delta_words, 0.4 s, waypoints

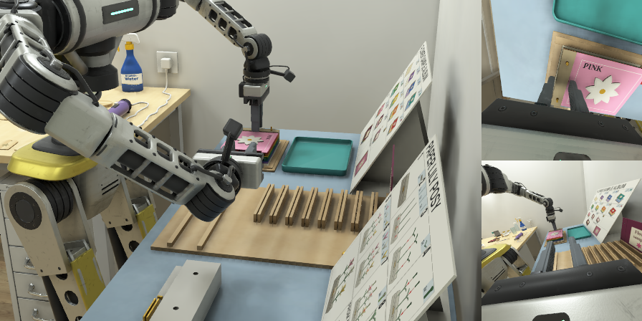R -4 400 1081, 23 0 97, 97 0 -23, 28. L 35 536 1628, 0 100 0, -23 0 -97, 28. Base. Camera 585, -1 36 93, 100 1 0

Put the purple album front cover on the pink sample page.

R right 0 L right 4 up 37 near 26 tipnear 1 ccw 6 tipleft 1 B500500500
